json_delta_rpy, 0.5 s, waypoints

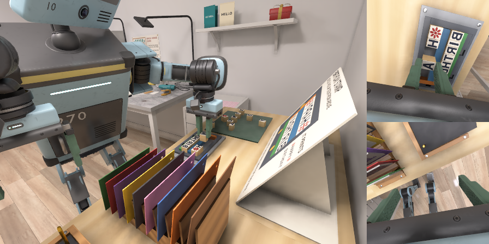R 406 -159 161, -1 0 -100, 0 -100 0, 110. L 414 279 74, -1 0 -100, -98 -21 1, 23. Base. Camera 785 -124 366, -70 59 -41, 67 74 -7

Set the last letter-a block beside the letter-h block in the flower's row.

{"right": {"position": {"x": -0.3, "y": 0.3, "z": 0.1}}, "left": {"position": {"x": 3.1, "y": -10.5, "z": -1.6}, "rotation": {"roll": -0.2, "pitch": -0.1, "yaw": -0.1}, "grip": 0.15}}
